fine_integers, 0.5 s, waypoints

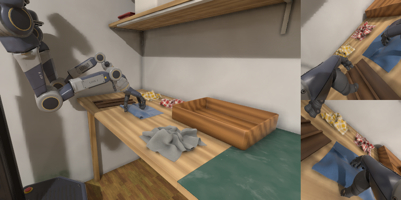R 545 -62 776, 1 0 -100, 99 12 1, 82, tips 15 -2 125, 21 95 126, 4 96 125, -12 97 121, -27 97 106. L 532 142 853, 1 0 -100, -100 10 -1, 50, tips 15 -14 124, 24 -79 126, 6 -80 125, -10 -40 66, -21 -39 60. Base. Camera 226 -893 1070, 44 86 -27, 89 -46 1
54474,-6222,77602,20749,23500,93,8226,1509,-182,12469,2100,9524,12582,386,9566,12533,-1241,9653,12138,-2726,9692,10607,53187,14182,85302,-21096,23216,-73,4995,1511,-1429,12408,2366,-7893,12560,645,-7955,12544,-978,-4005,6620,-2098,-3875,5982,0,0,0

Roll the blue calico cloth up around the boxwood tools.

54095,-6259,77685,20728,23488,115,5140,1508,911,12466,2097,8396,12586,388,8230,12536,-1241,8353,12138,-2730,8833,10937,53190,14187,85301,-21096,23216,-76,5027,1524,-1407,12408,2363,-7943,12561,642,-7962,12540,-982,-4005,6597,-2112,-3915,5944,0,0,0
